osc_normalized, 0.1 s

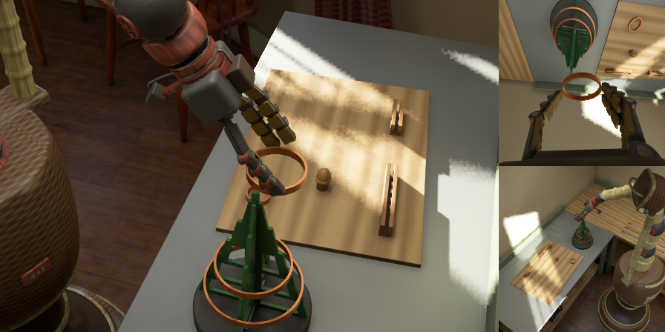R 574 211 333, 44 32 -84, -58 81 0, 85. Camera 969 -324 963, -46 55 -70, 76 65 1

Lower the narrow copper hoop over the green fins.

[-0.010, -0.043, -0.006, 0.000, -0.003, -0.013, -0.16]
